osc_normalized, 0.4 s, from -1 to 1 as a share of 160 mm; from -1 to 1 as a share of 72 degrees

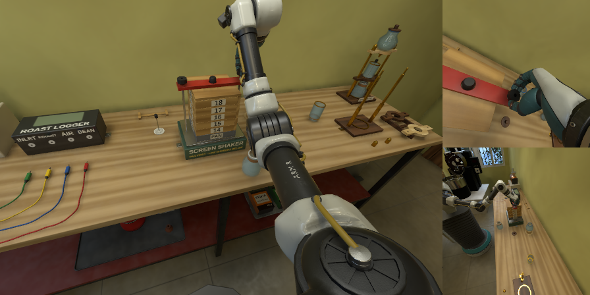R 561 -596 310, 0 0 -100, 82 -58 0, 24, tips 16 28 124, 24 67 125, 7 67 125, -10 43 56, -22 42 51. Base. Head -42 40. Camera 99 -62 602, 51 -51 -69, -67 -74 6

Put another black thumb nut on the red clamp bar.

[0.000, 0.002, -0.052, 0.000, 0.000, 0.000, 0.81, 0.000, 0.000, 0.000, 0.000, 0.000, 0.000, 0.000, 0.000, 0.000, 0.000, 0.000, 0.000, 0.000, 0.000, 0.000, 0.000, 0.000, 0.000, 0.000, 0.000]
